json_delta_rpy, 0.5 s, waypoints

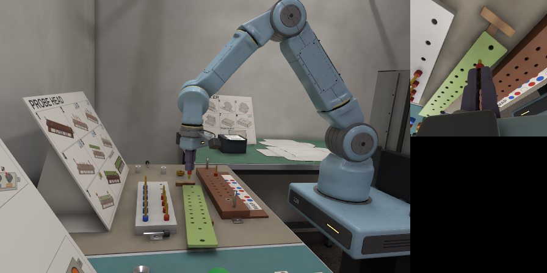R 543 -45 80, 1 0 -100, -71 -70 -1, 3. Base. Camera 680 713 306, -22 -96 -17, -97 22 7

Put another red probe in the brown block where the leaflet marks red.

{"arm": {"position": {"x": -73.8, "y": -57.6, "z": -10.2}, "rotation": {"roll": -0.1, "pitch": 0.2, "yaw": 0.0}, "grip": 0.00}, "base": {"forward": 0.0, "left": 0.1, "turn_left": 0.0}}
